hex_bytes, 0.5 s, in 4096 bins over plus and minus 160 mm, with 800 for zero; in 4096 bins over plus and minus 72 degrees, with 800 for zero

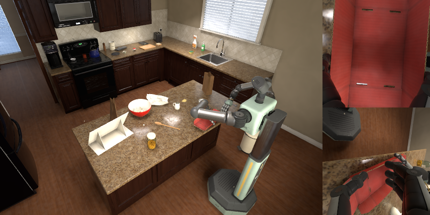R 710 1281 1672, -46 75 -48, -54 -67 -51, 39, tips 0 -29 145, 23 28 147, 0 27 146, -23 28 147. L 504 1354 1615, 22 94 26, 70 4 -71, 126, tips 0 102 125, 23 -97 132, 0 -101 130, -23 -103 127. Base. Camera 2303, 0 59 81, 100 0 0

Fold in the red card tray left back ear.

7FA77A8BC7EA7F97F9AFC8008008008008008008008008008008008008008008008008008000008008008008008008008008008008007EA7F3800800800
